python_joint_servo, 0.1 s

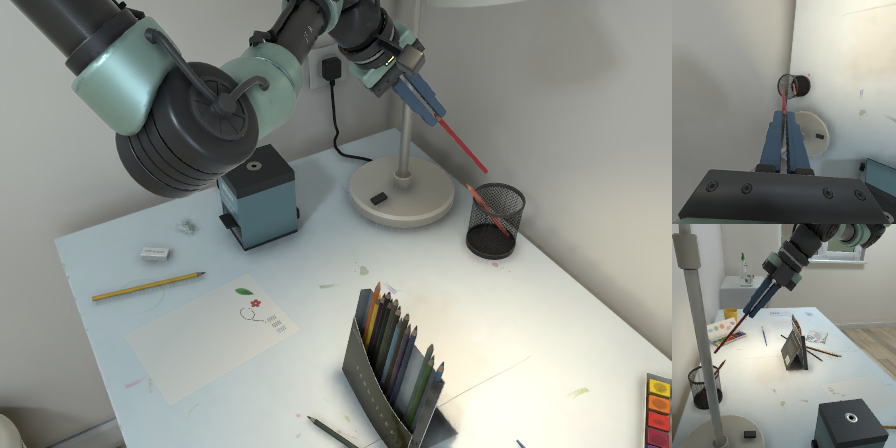R joints 67 41 -98 103 10 -72 -39, 561 -38 1024, 60 -16 -78, -78 11 -62, 6. Torso joints 823. Camera 11 -556 1475, 45 60 -66, 80 -60 -1
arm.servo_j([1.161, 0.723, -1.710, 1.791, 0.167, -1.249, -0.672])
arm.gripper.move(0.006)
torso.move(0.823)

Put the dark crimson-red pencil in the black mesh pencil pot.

arm.servo_j([1.051, 0.729, -1.637, 1.688, 0.143, -1.194, -0.652])
arm.gripper.move(0.000)
